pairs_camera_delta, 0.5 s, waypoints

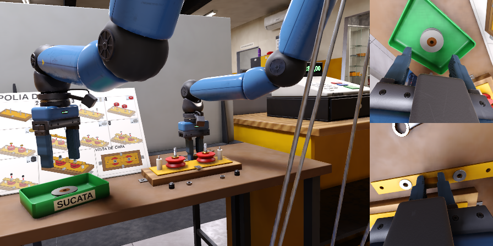R 35 115 927, 5 99 12, 92 -9 39, 24. L -291 82 639, 5 99 11, 37 -12 92, 70. Base. Camera 245, -5 -99 -12

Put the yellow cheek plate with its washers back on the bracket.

R: position x=-6 y=-52 z=-28 rotation rx=+0.0 ry=+0.0 rz=-0.1 grip=-24 | base forward=+0 left=+0 turn_left=+0.0
